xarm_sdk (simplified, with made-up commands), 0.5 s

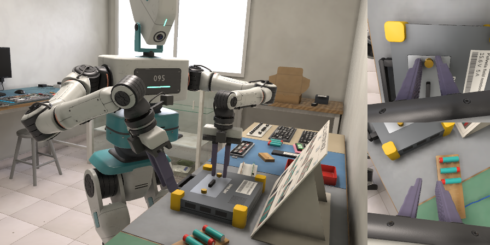R 541 -216 150, 5 42 -91, 99 -12 0, 28. L 390 107 60, 0 0 -100, 78 62 0, 28. Base. Camera 1172 -663 492, -77 59 -23, 60 80 5
right.set_servo_cartesian([541.3, -215.6, 150.2, 179.9, -25.0, 83.4])
right.set_gripper_position(187)
left.set_servo_cartesian([390.1, 107.4, 59.7, -179.7, 0.0, 128.4])
left.set_gripper_position(184)
base.move(0.0, 0.0, 0.0)

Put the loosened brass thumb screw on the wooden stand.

left.set_servo_cartesian([390.1, 107.7, 59.7, -179.7, 0.0, 114.3])
left.set_gripper_position(77)
